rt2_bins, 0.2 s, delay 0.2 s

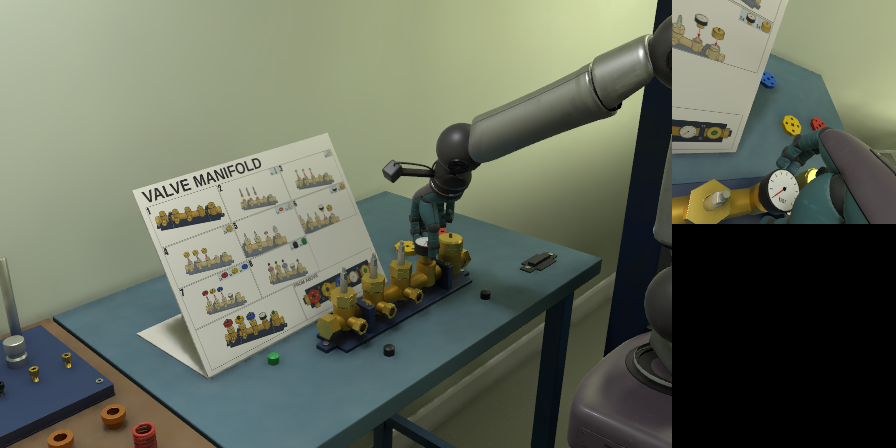R 501 20 102, -1 0 -100, 82 -58 -1, 52, tips 15 13 125, 23 80 126, 7 80 126, -10 41 65, -21 40 59. Base. Camera -217 966 632, 65 -65 -38, -71 -70 -1

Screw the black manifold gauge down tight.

0 128 128 128 128 129 164 117 128 128 128 128 128 128 128 128 128 128 128 128 128 128 128 128 128 128
